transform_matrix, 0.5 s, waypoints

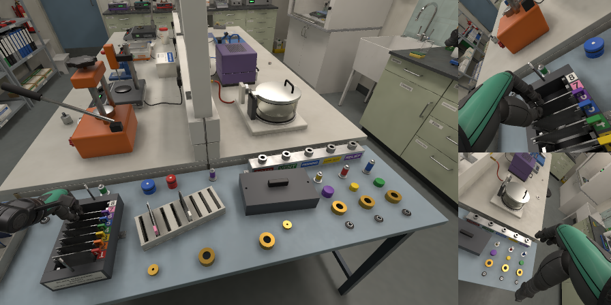R 428 -415 548, 0 0 -100, 100 0 0, 96, tips 15 -12 123, 21 106 124, 4 106 125, -13 107 122, -28 104 102. L 460 432 93, 10 -6 -99, -96 -27 -8, 0, tips 15 -39 124, 25 -52 126, 7 -54 125, -10 -43 56, -22 -42 51. Base. Head -2 41. Camera 85 -3 648, 75 -3 -66, -4 -100 0
right matrix: -0.001 1.000 0.000 0.428 1.000 0.001 0.001 -0.415 0.001 0.000 -1.000 0.548; gripper: 0.096; thumb: 0.015 -0.012 0.123; index: 0.021 0.106 0.124; middle: 0.004 0.106 0.125; ring: -0.013 0.107 0.122; little: -0.028 0.104 0.102
left matrix: 0.261 -0.960 0.099 0.460 -0.962 -0.268 -0.062 0.432 0.086 -0.079 -0.993 0.093; gripper: 0.000; thumb: 0.015 -0.039 0.124; index: 0.025 -0.052 0.126; middle: 0.007 -0.054 0.125; ring: -0.010 -0.043 0.056; little: -0.022 -0.042 0.051
base: 0.000 0.000 0.000
head: -0.037 0.716

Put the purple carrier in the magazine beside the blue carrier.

right matrix: 0.000 1.000 -0.001 0.429 1.000 0.000 0.000 -0.415 0.000 -0.001 -1.000 0.547
left matrix: 0.253 -0.963 0.091 0.459 -0.964 -0.259 -0.062 0.432 0.084 -0.072 -0.994 0.092; gripper: 0.007; thumb: 0.015 -0.035 0.125; index: 0.025 -0.056 0.126; middle: 0.007 -0.057 0.125
